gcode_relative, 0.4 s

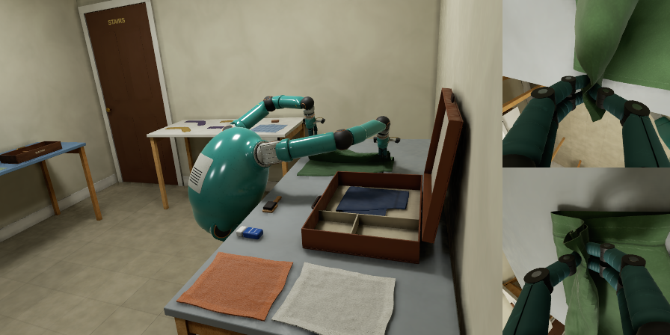R 737 -318 872, 40 33 -85, -66 -54 -52, 0, tips 0 -11 146, 12 6 146, -12 6 146. L 524 12 952, 27 21 -94, -74 -58 -34, 0, tips 0 10 145, 12 -3 146, -12 -3 146. Base. Camera -744 -1689 1506, 42 85 -31, 87 -47 -10

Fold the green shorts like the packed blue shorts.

T1 G91 G1 X-0.1 Y-1.8 Z-2.1 A0.4 B-0.5 C0.0 S0.0
T2 G91 G1 X-13.8 Y-11.5 Z-8.1 A1.3 B-1.6 C0.0 S0.0
